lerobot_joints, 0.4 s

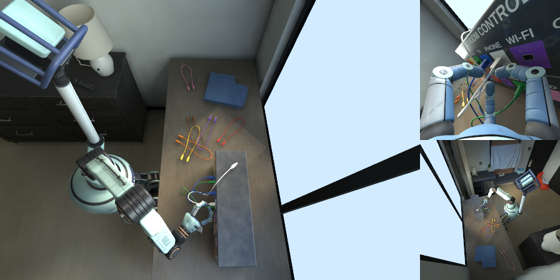R joints 54 50 103 92 96 -1, 439 -259 165, 80 60 -3, 20 -31 -93, 24, tips 0 -21 133, 16 9 132, -17 10 132. Torso joints 217. Base. Camera 369 -411 1208, 13 43 -89, 98 -20 5
{"j1.pos": 54.5, "j2.pos": 50.0, "j3.pos": 103.1, "j4.pos": 91.9, "j5.pos": 96.4, "j6.pos": -0.7, "grip.pos": 17, "thumb_x.pos": 0.0, "thumb_y.pos": -20.6, "thumb_z.pos": 132.7, "index_x.pos": 16.3, "index_y.pos": 9.2, "index_z.pos": 132.4, "middle_x.pos": -17.3, "middle_y.pos": 10.1, "middle_z.pos": 132.3, "t1.pos": 217.4, "forward.pos": 0.0, "left.pos": 0.0, "turn_left.pos": 0.0}

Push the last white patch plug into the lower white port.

{"j1.pos": 58.5, "j2.pos": 48.8, "j3.pos": 104.6, "j4.pos": 87.3, "j5.pos": 97.6, "j6.pos": -2.5, "grip.pos": 17, "thumb_x.pos": 0.0, "thumb_y.pos": -19.9, "thumb_z.pos": 132.8, "index_x.pos": 16.8, "index_y.pos": 9.3, "index_z.pos": 132.6, "middle_x.pos": -16.9, "middle_y.pos": 10.0, "middle_z.pos": 132.6, "t1.pos": 217.4, "forward.pos": 0.2, "left.pos": -0.1, "turn_left.pos": 0.0}
